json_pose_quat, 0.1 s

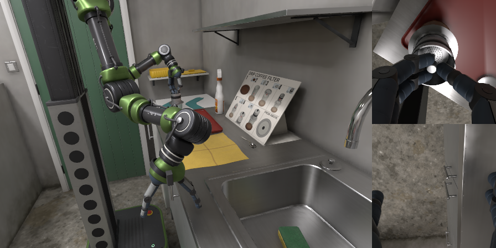R 234 -617 34, 0 0 -100, 100 0 0, 126, tips 0 -75 146, 12 74 147, -12 74 147. L 418 182 166, -1 1 -100, 54 -84 -2, 3, tips 0 11 145, 12 -8 147, -12 -9 147. Base. Camera 189 -1086 453, 20 91 -36, 97 -24 -6
{"right": {"position": [0.234, -0.617, 0.034], "rotation": [0.001, -0.707, -0.707, 0.000], "gripper": 0.126, "thumb": [0.000, -0.075, 0.146], "index": [0.012, 0.074, 0.147], "middle": [-0.012, 0.074, 0.147]}, "left": {"position": [0.418, 0.182, 0.166], "rotation": [0.008, -0.959, -0.283, 0.004], "gripper": 0.003, "thumb": [0.000, 0.011, 0.145], "index": [0.012, -0.008, 0.147], "middle": [-0.012, -0.009, 0.147]}, "base": [0.000, 0.000, 0.000]}

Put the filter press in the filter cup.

{"left": {"position": [0.418, 0.182, 0.167], "gripper": 0.012, "thumb": [0.000, 0.015, 0.145], "index": [0.012, -0.014, 0.147], "middle": [-0.012, -0.015, 0.147]}}
